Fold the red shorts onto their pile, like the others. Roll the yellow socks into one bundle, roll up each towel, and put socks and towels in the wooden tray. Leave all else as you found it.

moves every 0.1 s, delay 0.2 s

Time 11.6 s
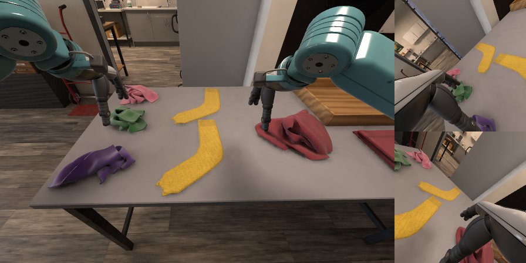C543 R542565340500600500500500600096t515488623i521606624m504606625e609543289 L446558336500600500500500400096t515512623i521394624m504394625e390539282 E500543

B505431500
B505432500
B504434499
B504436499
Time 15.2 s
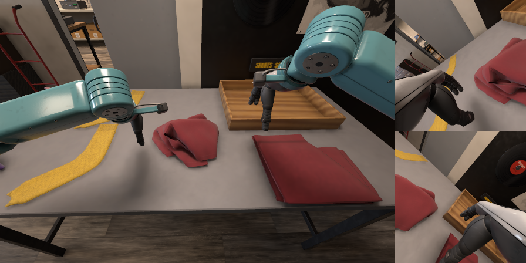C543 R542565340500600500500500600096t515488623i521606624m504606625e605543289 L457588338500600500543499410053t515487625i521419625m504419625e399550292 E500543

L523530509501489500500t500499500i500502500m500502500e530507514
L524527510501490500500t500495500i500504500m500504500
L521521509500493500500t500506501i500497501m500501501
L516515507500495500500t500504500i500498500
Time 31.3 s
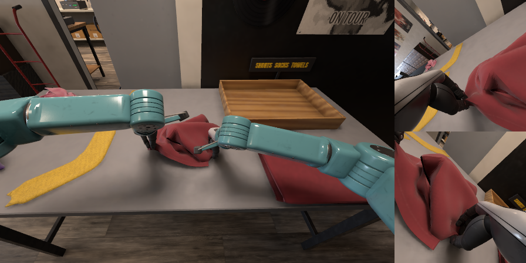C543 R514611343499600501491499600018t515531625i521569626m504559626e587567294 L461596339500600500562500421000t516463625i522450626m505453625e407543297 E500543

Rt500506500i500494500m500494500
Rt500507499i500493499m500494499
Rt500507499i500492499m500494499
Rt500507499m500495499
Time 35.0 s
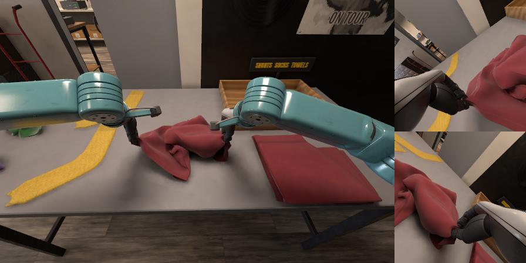C543 R524586338500600500491500600000t519542624i520558625m505548625e595555294 L450584335500600500536500407000t516463625i522450626m505454625e389535285 E500543

R503496498 L498498500500505500500
hold
hold
hold
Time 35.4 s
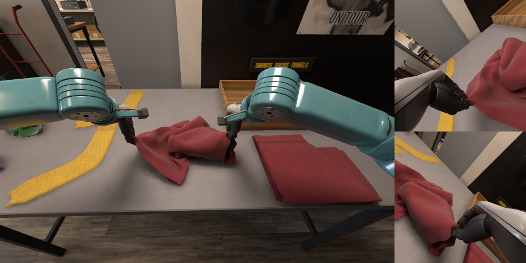C543 R526583337500600500491500600000t519542624i520558625m505548625e597554293 L448583335500600500526500403000t516463625i522450626m505454625e387535283 E500543

hold
hold
hold
hold
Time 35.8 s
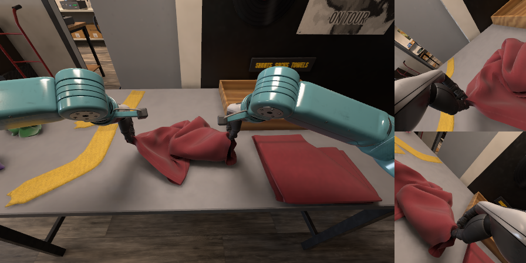C543 R526583337500600500491500600000t519542624i520558625m505548625e597554293 L448583335500600500526500403000t516463625i522450626m505454625e387535283 E500543

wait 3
R502494501502501500500 L498493501501501500500
R505486502503501500500 L495486502503502501500
R507478503505502501500e505487499 L492478504505503501500
R508472505506503501500 L490473505506504501500
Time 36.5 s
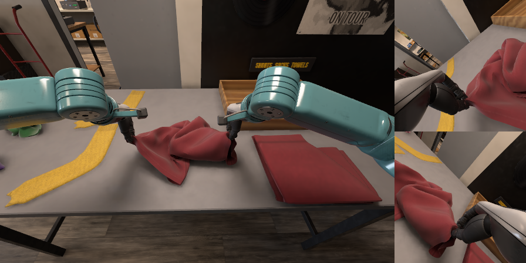C543 R527581337500600502492498600000t519542624i520558625m505548626e597553293 L448581335499600501525501403000t516463625i522450626m505454625e386534282 E500543

R508470505507503500500 L490470506507504501500
R508470505507502500500 L490470506507504501500
R508469505507502500500 L490469506507504502500
R508469505507502500500 L491470506507504502500
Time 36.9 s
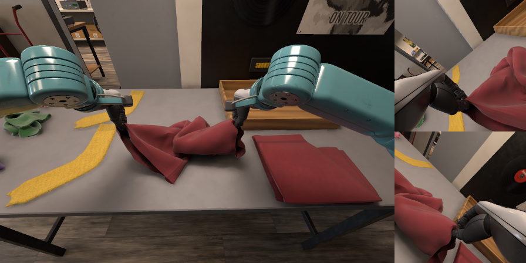C543 R529571339500600509495491599000t519542624i520558625m505548626e599548293 L444571338498600509520509402000t516463625i522450626m505454625e383532278 E500543

R508470505507502500500 L491470506507504501500
R507469505508502500500 L491470506507503501500
R506469506508502500500 L492469506508503501500
R506469506507501500500e502484498 L492469506508503501500
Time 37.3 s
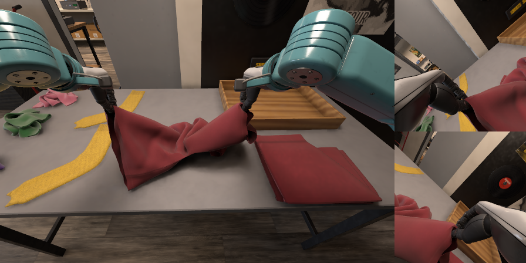C543 R533556342500598521498479598000t519542624i520558625m505548626e600542292 L440556341497598521513521403000t516463625i522450626m505454625e380528273 E500543

R505469505507501500500 L493469506507503501500
R505469505507501500500 L494469506507502501500
R505470506508500500500 L494469506508502500500e498491493
R504469506508500500500 L494469506508502500500
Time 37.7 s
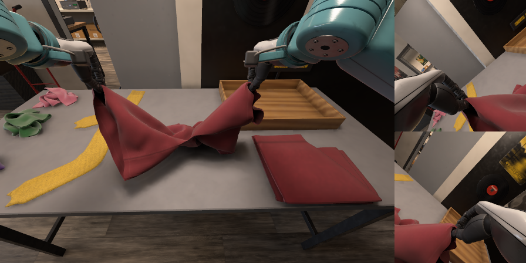C543 R536544344500595531500469595000t519542624i520558625m505548626e601537292 L437544344496595531509531405000t516463625i522450626m505454625e379526271 E500543

R504469505508500500500 L493469506508502500500
R504469506508500501500 L494469507508502501500
R504469507508500500500 L494470507507502501500
R504469506507500500500 L495469506507502500500
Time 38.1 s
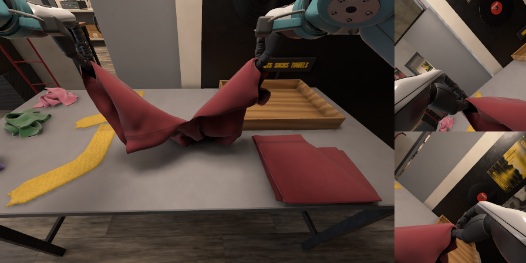C543 R537531347500591541500459591000t519542624i520558625m505548626e600532291 L434531347497591542506542409000t516463625i522450626m505454625e378523269 E500543

R503469506507500500500e501487497 L495469506508502500500
R503469506508500500500 L495469506508502500500
R504469506508500500500 L495469506508501500500
R503469506508500500500 L496469506508501500500
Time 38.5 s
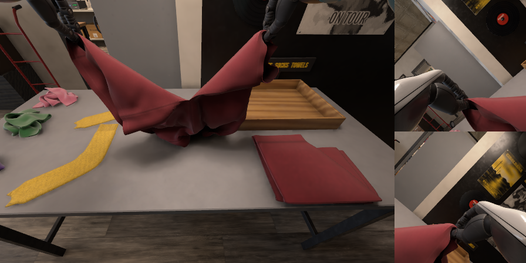C543 R539517351500586551500449586000t519542624i520558625m505548626e600527291 L432517350498586551503551414000t516463625i522450626m505454625e378521268 E500543

R503469506508500500500 L496469506508501501500e502491498
R502468507508500500500 L496469506508501500500
R502468507508500500500 L497469506508501500500
R502470506508500500500 L497470507508501500500
